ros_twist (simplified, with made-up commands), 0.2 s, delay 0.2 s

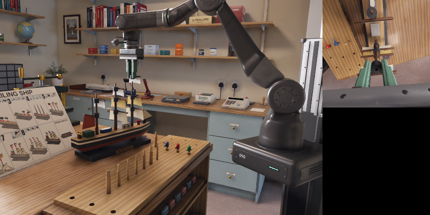R 378 -557 324, -2 -1 -100, 29 -96 0, 20. Base. Camera 928 543 403, -54 -82 -18, -84 54 3

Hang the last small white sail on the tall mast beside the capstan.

twist: {linear: {x: -0.001, y: 0.001, z: -0.043}, angular: {x: 0.00, y: 0.00, z: 0.00}}
gripper: {position: 0.012}
cmd_vel: {linear: {x: 0.000, y: 0.000}, angular: {z: 0.00}}
